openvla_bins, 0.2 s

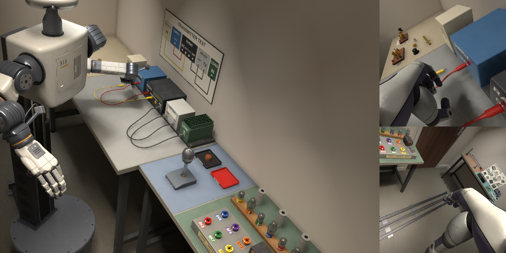R -416 160 1093, -17 80 58, 90 37 -24, 96, tips 15 -12 123, 21 106 124, 4 106 125, -13 107 122, -28 104 102. L -354 -246 2283, 0 69 72, 47 64 -61, 14, tips 18 -26 106, 17 -67 107, 7 -43 74, -10 -40 66, -21 -39 60. Base. Camera 1270, 17 -80 -58

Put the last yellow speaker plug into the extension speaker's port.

128 128 128 128 128 128 255 128 128 128 128 128 128 128 128 128 128 128 128 128 128 128 101 110 149 126 133 130 38 128 128 128 128 128 128 128 128 128 128 128 128 128 128 128 128 128 128
